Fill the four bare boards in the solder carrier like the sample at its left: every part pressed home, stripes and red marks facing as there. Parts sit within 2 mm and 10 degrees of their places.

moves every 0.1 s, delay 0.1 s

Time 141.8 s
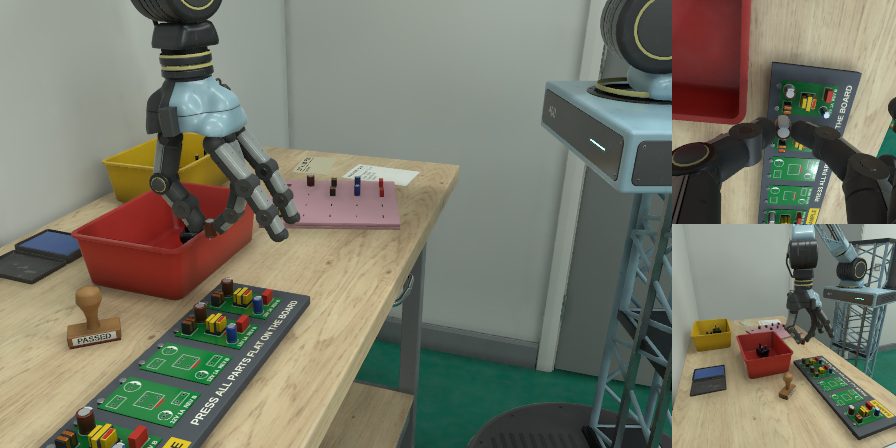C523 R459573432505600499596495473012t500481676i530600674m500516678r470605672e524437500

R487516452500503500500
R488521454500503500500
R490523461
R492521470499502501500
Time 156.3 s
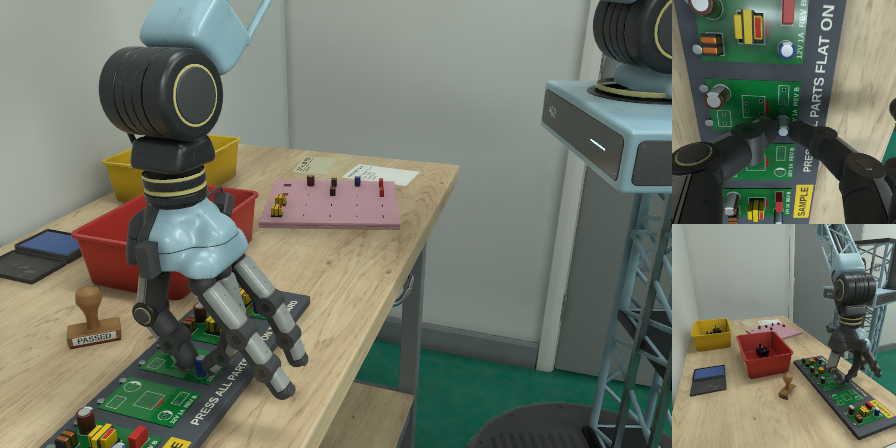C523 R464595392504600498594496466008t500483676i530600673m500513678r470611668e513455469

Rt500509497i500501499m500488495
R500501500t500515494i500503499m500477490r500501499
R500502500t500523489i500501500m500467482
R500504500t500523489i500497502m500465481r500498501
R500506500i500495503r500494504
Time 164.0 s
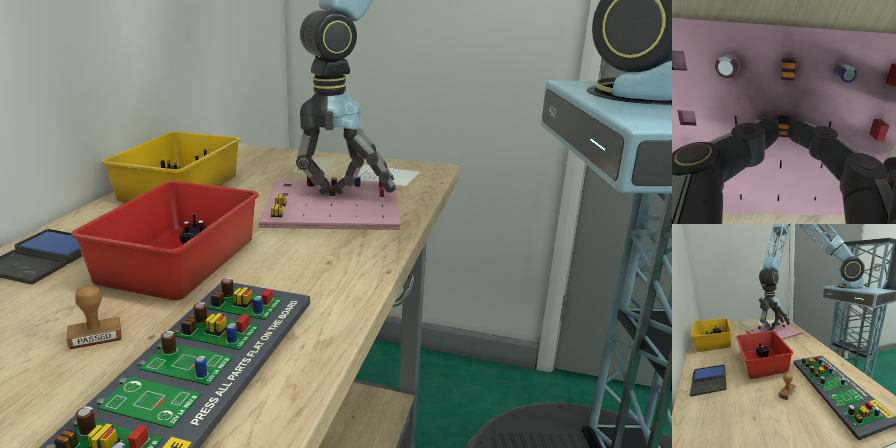C523 R499597538502600500600498497007t500483676i530608670m500513678r470609669e559431557

R501486500i500496502r500493504
R500479498
R498474493
R495475486500501500500i500497502
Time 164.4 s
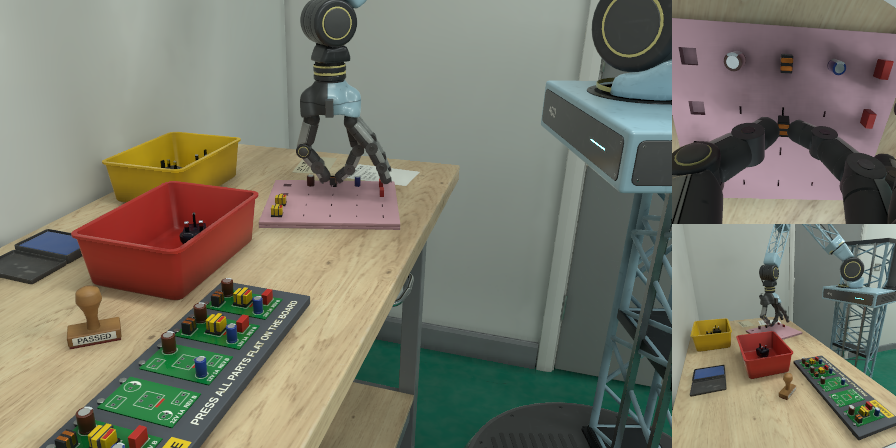C523 R499590538502600500600498497007t500483676i530603672m500513678r470601673e562428556

R492481477500502500500
R488487467
R485491458500502499500
R483494452500503499500
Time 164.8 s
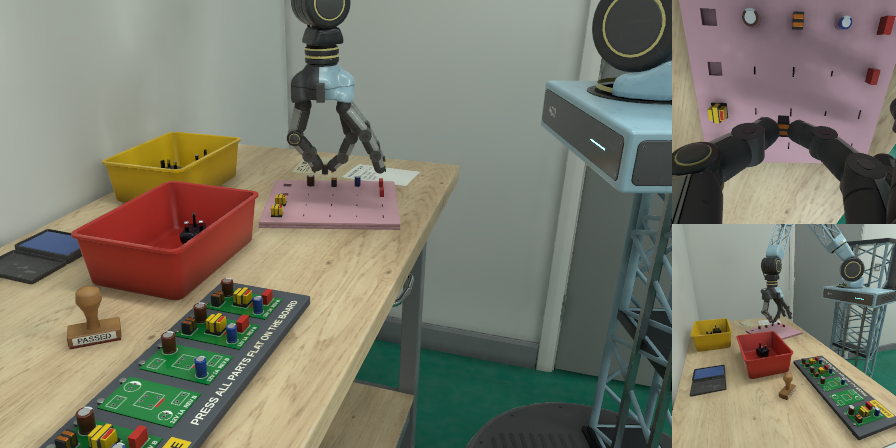C523 R495582526502600500600498495007t500483676i530601674m500513678r470601673e563423549

R482496449500503500500i500501499
R483498448499503500500
R482499448499504500500
R481500449500503501500i500499500
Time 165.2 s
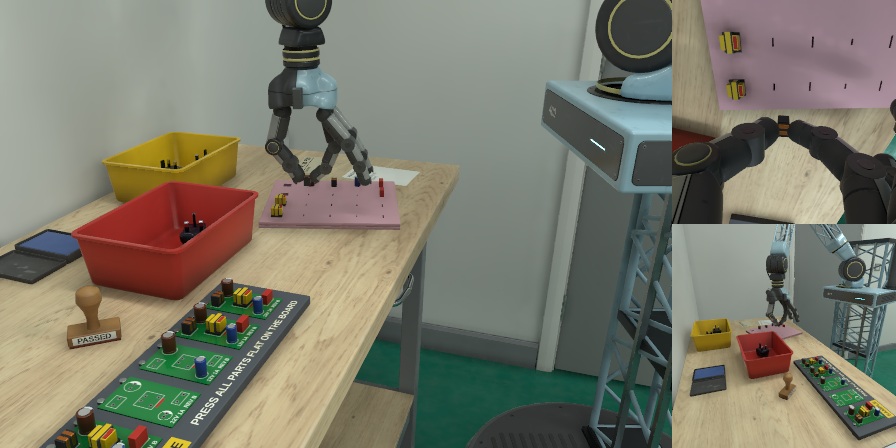C523 R487581504503600500599497489007t500483676i530601673m500513678r470601673e554423539

R482500448500503501500
R482499448499503500500
R482499448499503500500
R482500448500503500500
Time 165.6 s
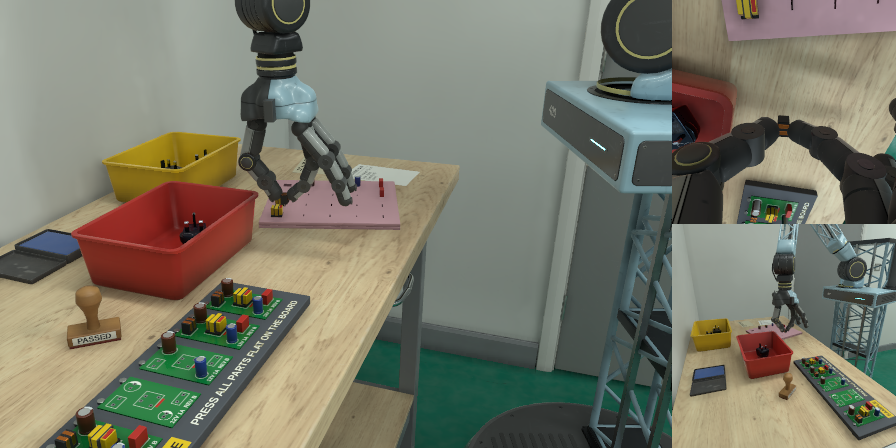C523 R479581481503600500599497485007t500483676i530600674m500513678r470601673e543426527

R482500448500503501500
R482500448500503501500
R482500449499503500500
R482500448499503500500
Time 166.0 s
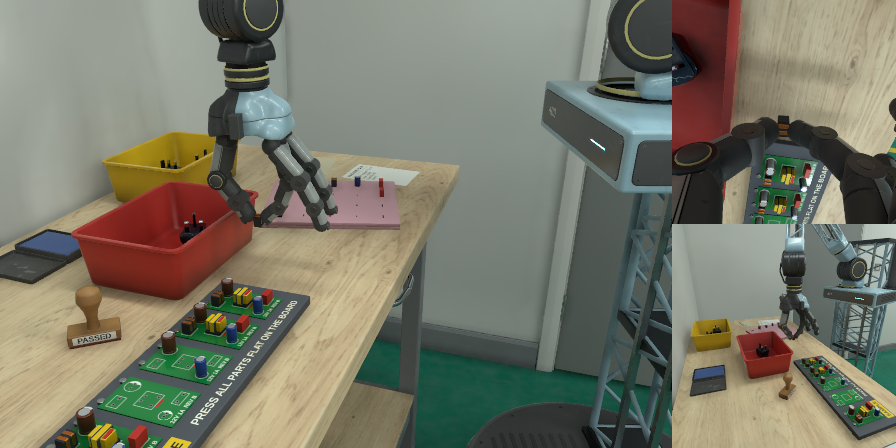C523 R471581458503600500598497480007t500483676i530600674m500513678r470601673e533430515

R482500448500503501500
R482499448500503501500
R482500448500503501500
R481501449500503500500
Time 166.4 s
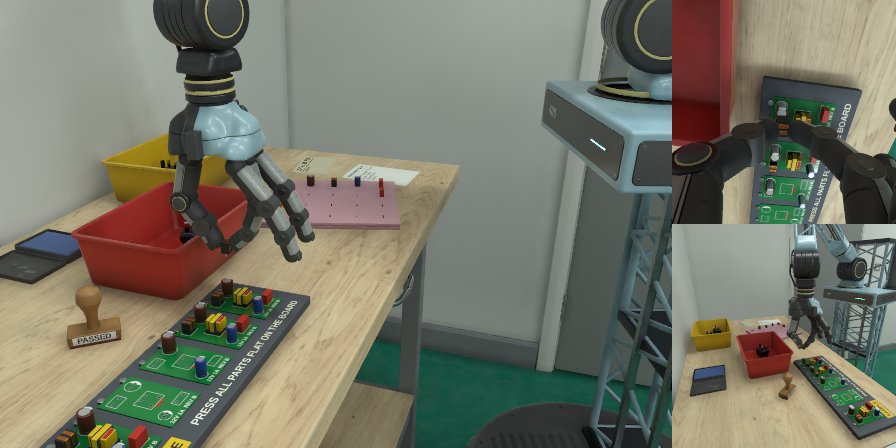C523 R463581435503600500597497475007t500483676i530600674m500513678r470601673e524436501

R482503448499503500500
R482506448499503501500
R483510451500503501500
R485512456500503501500
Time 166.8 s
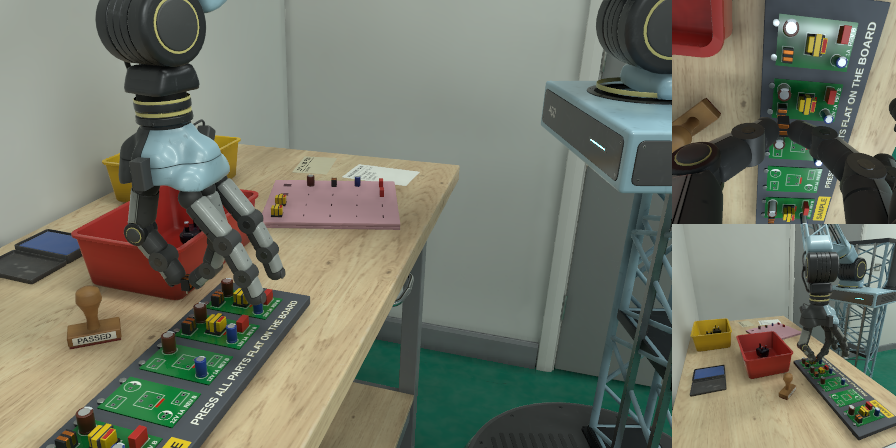C523 R455583413503600500596497471007t500483676i530600674m500513678r470601673e517446486

R487513464499503501500
R491510474
R494507484
R497504491
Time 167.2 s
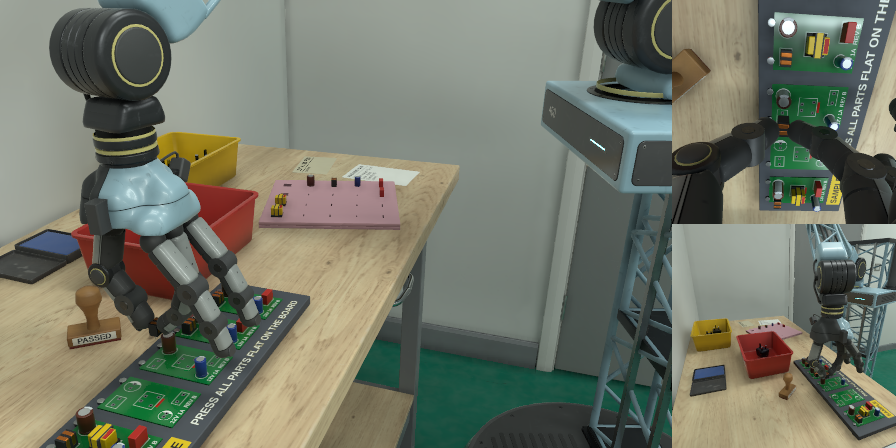C523 R450588398503600499595497468007t500483676i530600674m500513678r470601673e512455474

R499502497
hold
hold
hold
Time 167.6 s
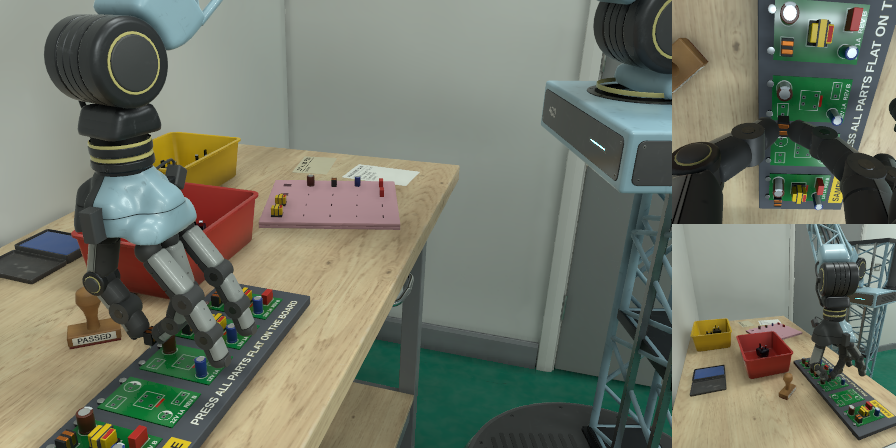C523 R450589397502600499595497468007t500483676i530600674m500513678r470601673e511457472

hold
R501505500501502501500
R501511500501503503500
R501513499
R500511500
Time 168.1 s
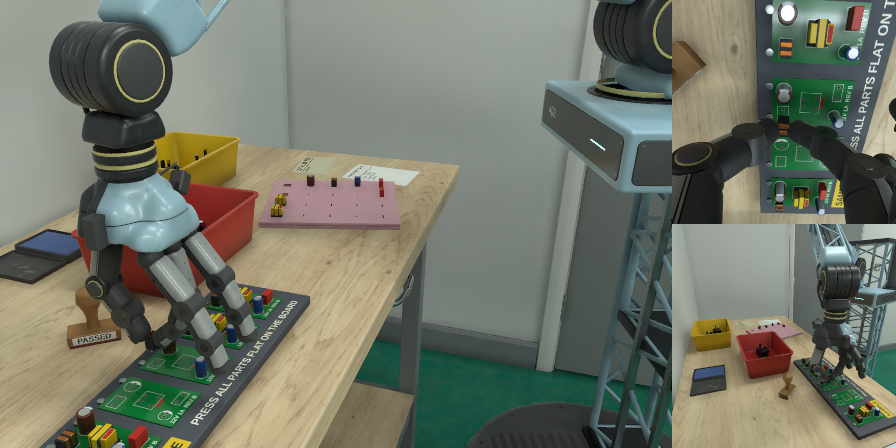C523 R450591397500600500594500465007t500483676i530600674m500513678r470601673e511457471

R500509501
R500507500
R500503500
hold
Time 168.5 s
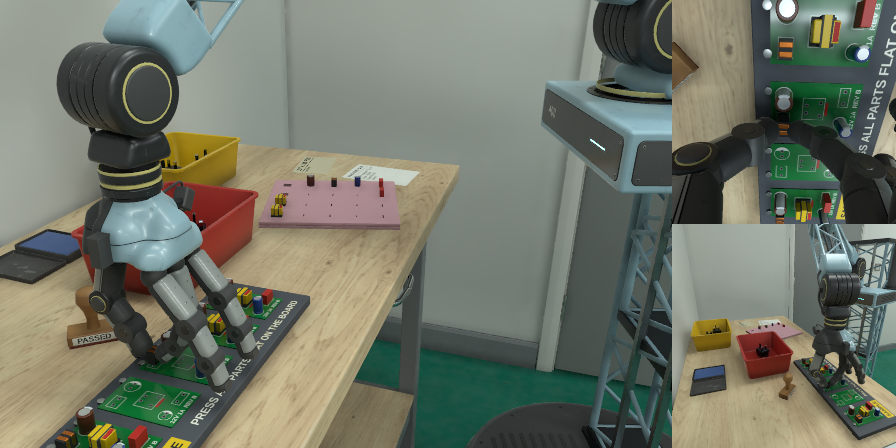C523 R450595397500600500594500465007t500483676i530600674m500513678r470601673e510459470

hold
hold
R500501500t500510496i500503499m500485494r500502499
R500502500t500518492m500474487
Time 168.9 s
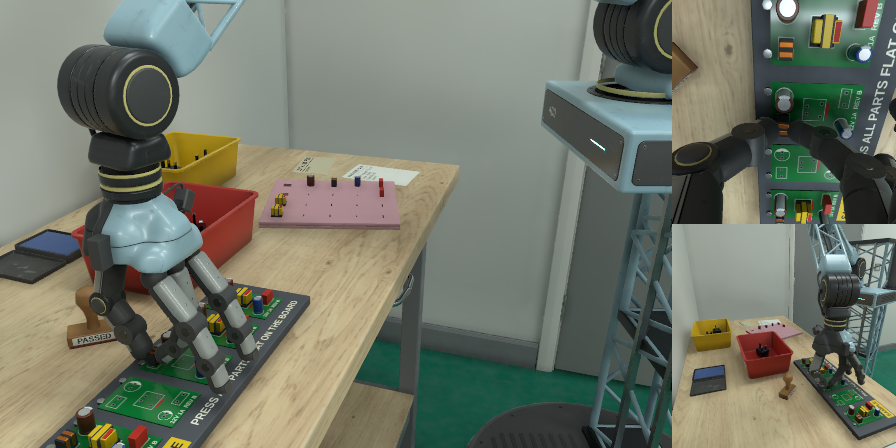C523 R450596397500600500594500465007t500483676i530600674m500513678r470601673e510459470

R500504500t500522489i500499500m500468482r500499501
R500506500i500496502r500496502
R500507500t500521490i500495502r500495503
R500507500i500495502m500468483r500495502
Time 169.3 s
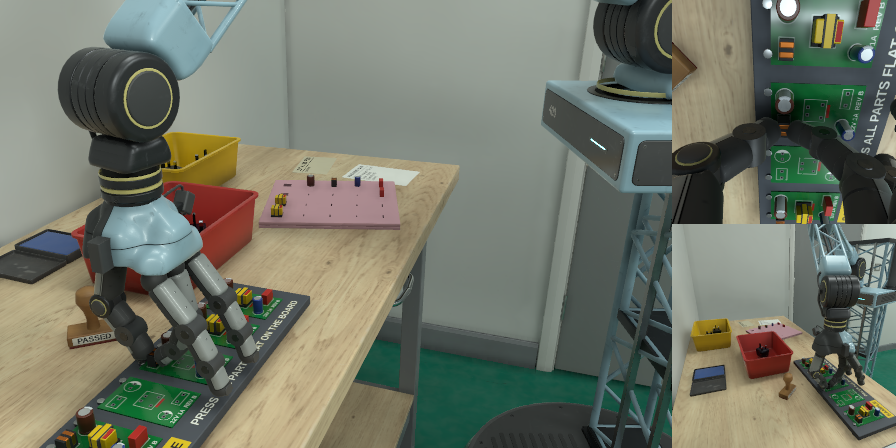C523 R450596397500600500594500465004t500485675i530600674m500512677r470600674e510459469

Ri500496502
hold
R500502500e498503502
R500498500
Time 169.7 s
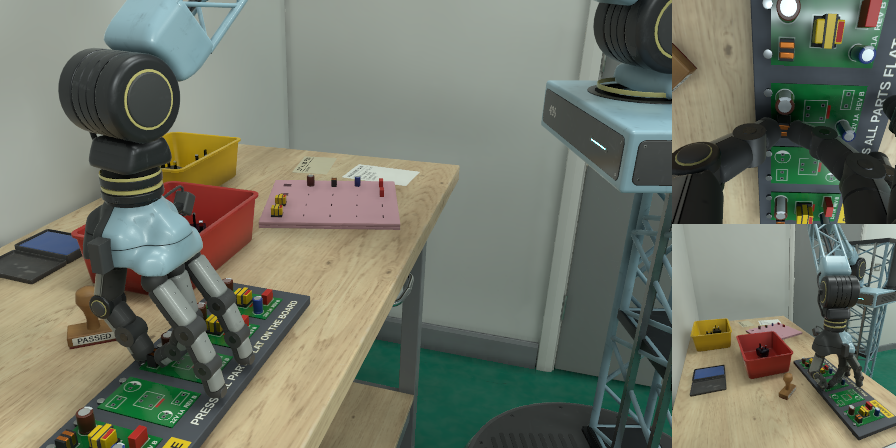C523 R450596397499600500594500465004t500485675i530595676m500512677r470595676e510460469

R500498500
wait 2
R500499500t500511496m500483493
R500500500t500499500m500499500
Rm500501500
hold
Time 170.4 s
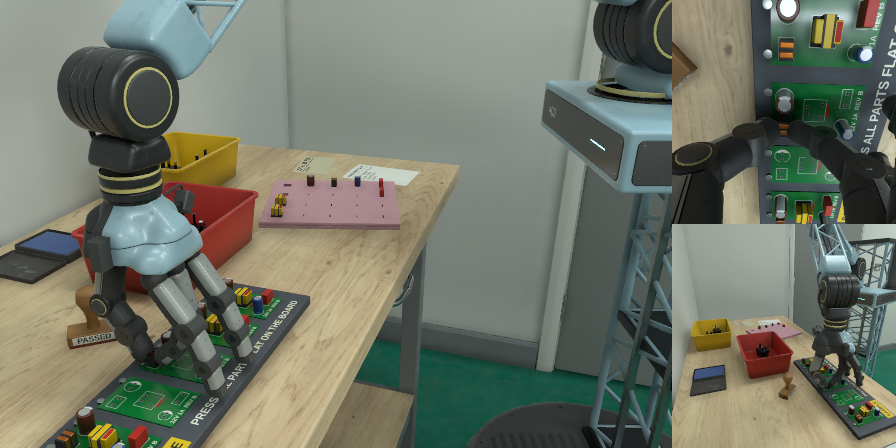C523 R450596397500600500594500465007t500483675i530595676m500514678r470595676e510460470

R500499500t500500499m500500499
R500497500t500499499m500500499
R500493500t500498500m500502500
R501488501t500498500m500502500
R503484505500503500500i500510495m500503500r500510495
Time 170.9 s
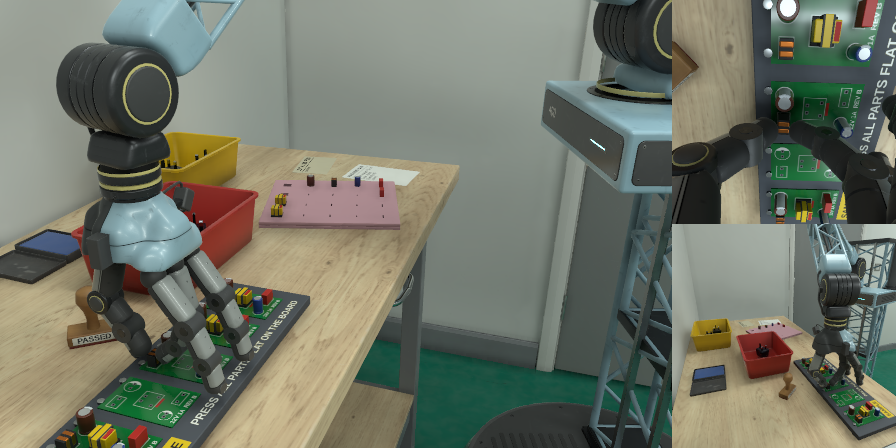C523 R450595397500600500594500465010t500482675i530595676m500515677r470595676e510459470

R505482510500506500500i500519490m500502500r500519489
R510486518500510499500t500499501i500519489r500520488
R514490527500515499500t500499501i500514490r500517488
R520495538500522500500t500499501r500511492
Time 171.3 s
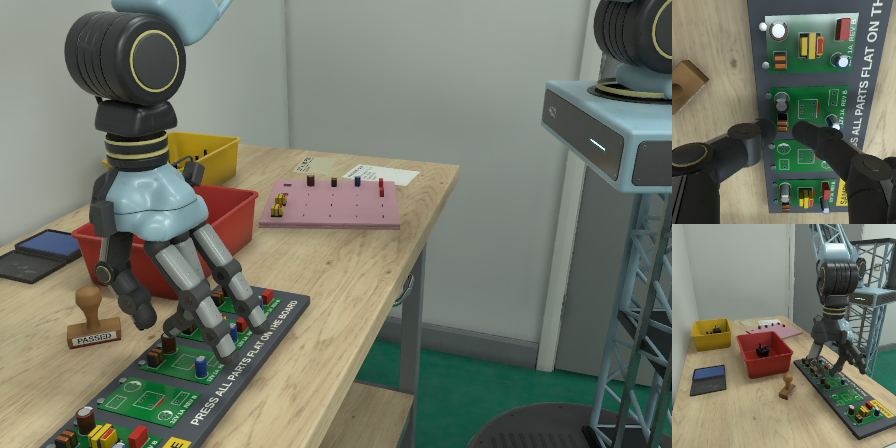C523 R452588401500600500590500457014t500481675i530613667m500518678r470612667e514452474

R524496546500526500500i500506495r500507494
R526497550500528499500i500505496r500504497
R526498552500529499500i500506495m500501500r500502498
R527499552500530499500i500505496
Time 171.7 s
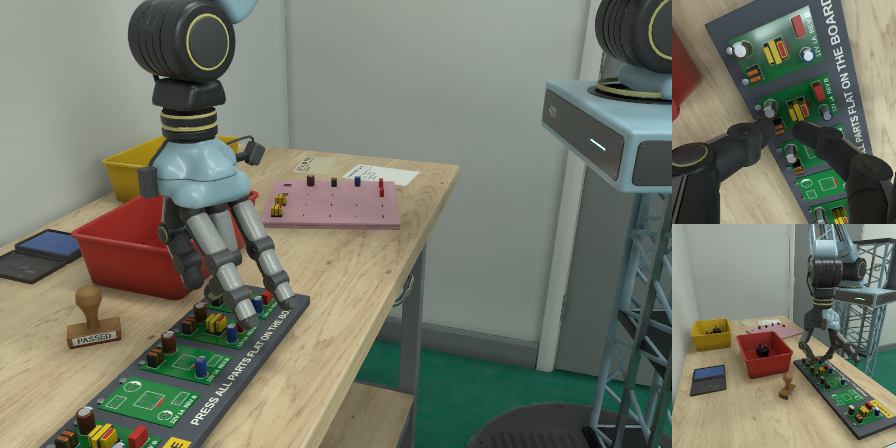C523 R462586420499600499568500427015t500480676i530617664m500518678r470624658e522439481

R528499552500530499500i500505496
R527500552500529499500i500505496r500504496
R527500552501529499500i500504496r500505496
R527500551501529499500
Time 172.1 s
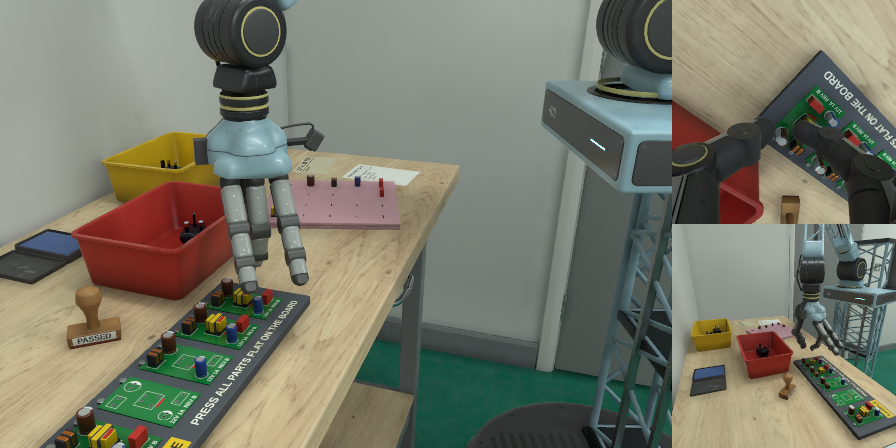C523 R474586442499600499529499404016t500480676i530622660m500519678r470621661e533427488

R527500551500530499500r500503497
R527500552500530499500
R527500552500529499500
R527500551500529500500
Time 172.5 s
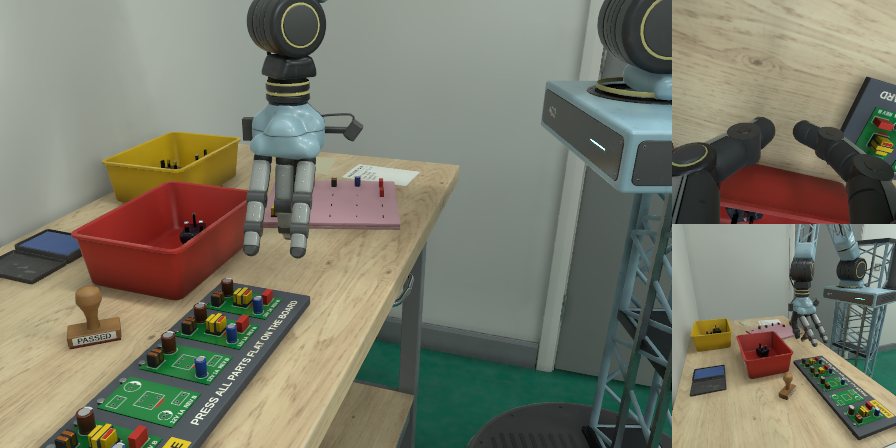C523 R485586465500600499484499401016t500480676i530624657m500519678r470625657e542419494

R527500552501530500500
R527500552501530499500
R527500551500529499500
R527500551500529500500
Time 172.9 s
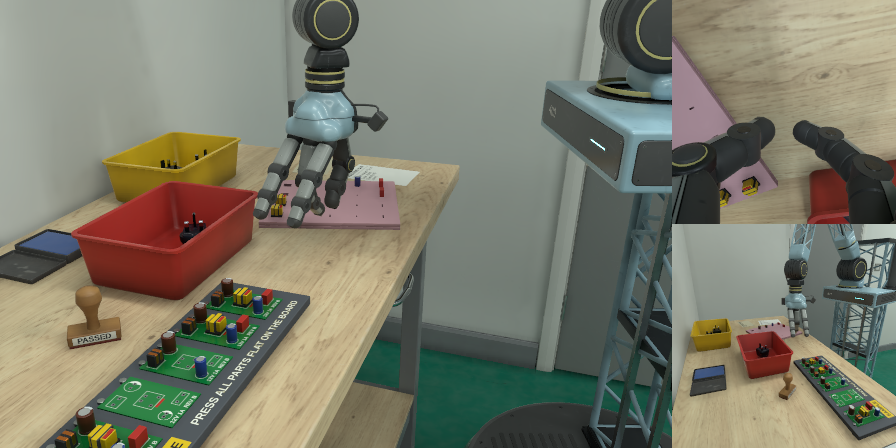C523 R497586488499600499442499419016t500480676i530624657m500519678r470625656e550414499

R528500551500529500500
R527502551500529499500
R526504552501530499500
R526506550501529500500
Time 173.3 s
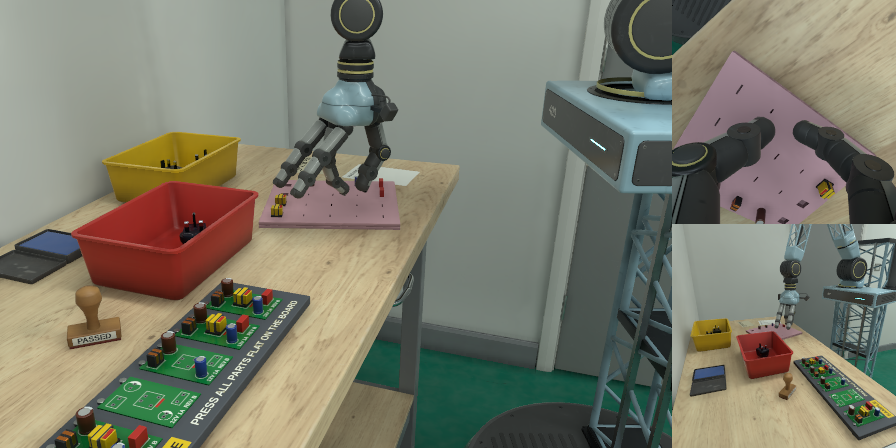C523 R509586510498600499412498452016t500480676i530624657m500519678r470625656e557411508

R525508547501527500500
R521509540500523499500
R516509532500518500500
R511507521501512500500
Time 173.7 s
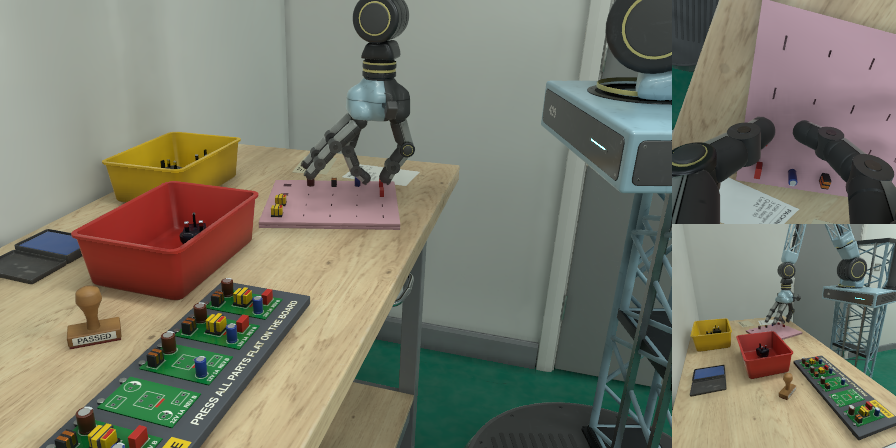C523 R520589531498600499400498491016t500480676i530624657m500519678r470625656e559411517

R507504512501507500500
R502502505
R501501502
hold
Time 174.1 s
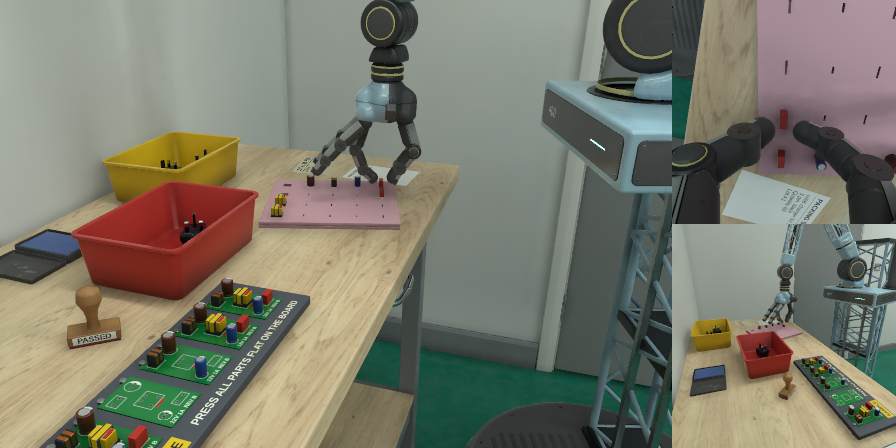C523 R523592537498600500400498504016t500480676i530624657m500519678r470625656e559413521

hold
R499505501
R499510503
R499511502
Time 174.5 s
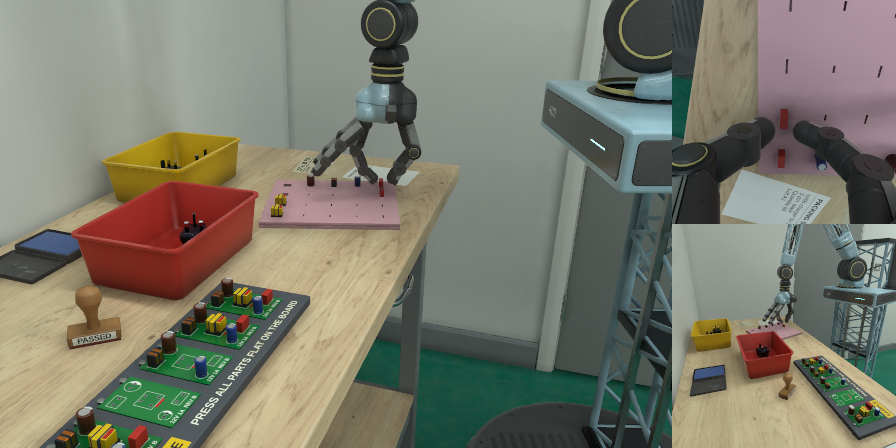C523 R523592538498600500400498503016t500480676i530624657m500519678r470625656e558413521

R500510501
R500509500
R500507500
R500503500
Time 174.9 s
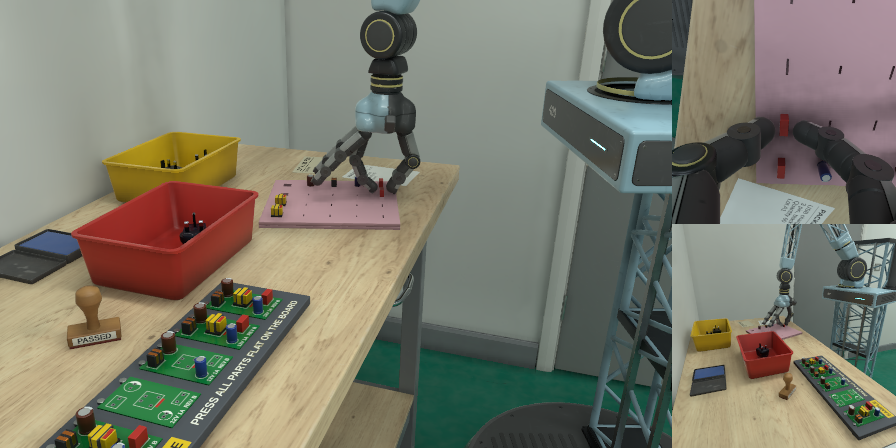C523 R523597538498600500400498503016t500480676i530624657m500519678r470625656e554417524

hold
Rt500499500
hold
Rt500501500m500499500
Rt500504500m500496500
hold
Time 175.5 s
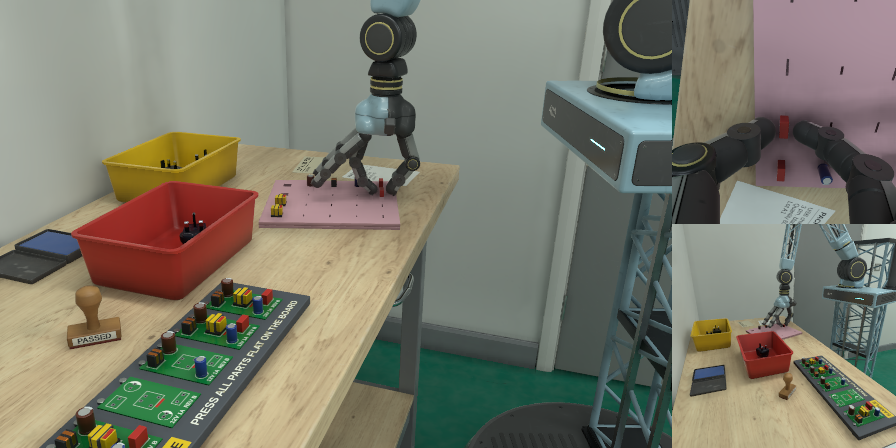C523 R523598538498600500400498503015t500480675i530624657m500518678r470625656e553417524

Rt500504500m500496500
R499500500t500504500m500496500
Rt500504500m500496500
R500500500t500499500m500499500
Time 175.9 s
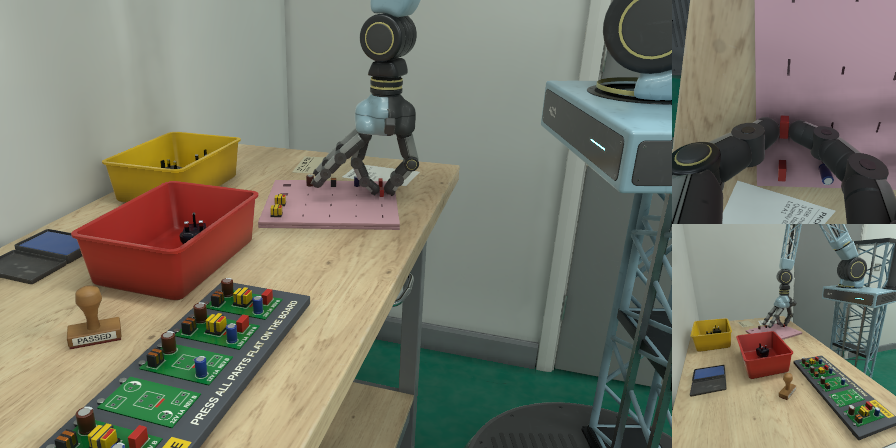C523 R523598538498600500400498503007t500484676i530624657m500514678r470625656e553417524

R500499500t500502499i500498502m500495498r500497503
R500496500t500503498i500493506m500493497r500493506
R500489500t500504498i500493506r500493506
R500482499t500505499i500492506r500492506
